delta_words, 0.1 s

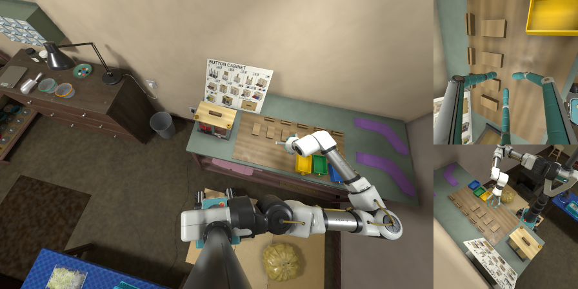R 410 930 357, 8 91 40, -59 37 -72, 41, tips 0 -31 200, 21 12 200, -22 13 199. Base. Camera 1032, 0 94 35, 100 0 0

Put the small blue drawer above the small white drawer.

R right 58 down 4 near 34 tipaway 1 cw 23 tipleft 10 close 1i500500500m500500500 B500500500
